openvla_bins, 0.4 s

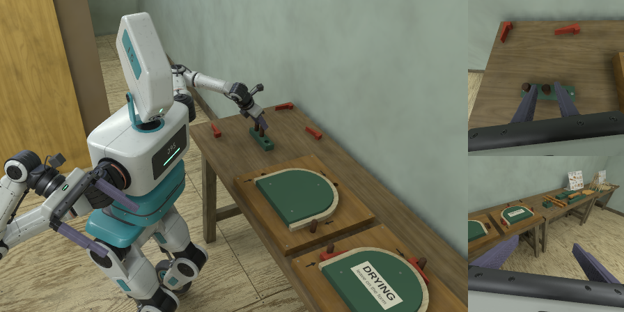R -272 171 985, 81 57 12, -34 64 -69, 128. L 125 -144 1894, 41 45 79, 61 51 -61, 40. Base. Camera 1157, 3 -78 -62

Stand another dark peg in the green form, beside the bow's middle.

128 128 128 128 128 128 255 130 137 138 129 129 127 1 128 128 128
